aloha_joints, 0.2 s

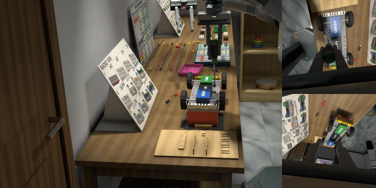R joints 96 59 -74 108 125 -76 -37, 544 -192 316, 0 66 -75, -100 0 0, 52. L joints 127 33 -104 121 120 -81 -19, 456 121 283, -1 1 -100, 98 -18 -1, 29. Torso joints 607. Base. Camera 718 1789 760, 3 -93 -36, -100 -1 -6
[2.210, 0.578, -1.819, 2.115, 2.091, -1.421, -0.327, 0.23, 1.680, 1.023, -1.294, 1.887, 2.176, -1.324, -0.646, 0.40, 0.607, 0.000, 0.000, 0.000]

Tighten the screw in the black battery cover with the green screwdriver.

[2.288, 0.537, -1.918, 2.111, 2.137, -1.334, 0.214, 0.15, 1.679, 1.023, -1.295, 1.889, 2.174, -1.322, -0.647, 0.40, 0.608, 0.000, 0.000, 0.000]
